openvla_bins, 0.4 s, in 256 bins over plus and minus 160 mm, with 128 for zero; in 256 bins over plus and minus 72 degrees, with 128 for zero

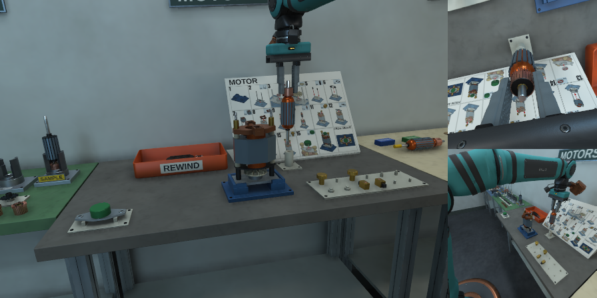R 179 -167 819, 6 96 28, -98 10 -15, 28. Base. Camera 313, -6 -96 -28

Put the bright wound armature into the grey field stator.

88 99 68 128 128 128 0 128 128 128
